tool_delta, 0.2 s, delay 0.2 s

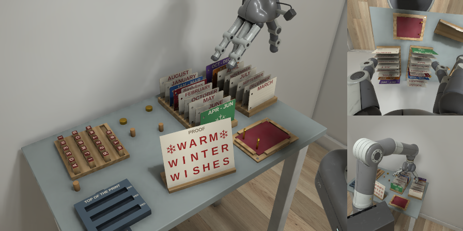R 226 442 885, -1 100 -2, -81 -2 -58, 145, tips 0 -86 176, 30 125 157, 0 83 178, -30 125 157. Base. Camera 692, -1 60 80, 100 2 0

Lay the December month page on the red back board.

R474437559495499497499t500500500i500500500m500500500r500500500
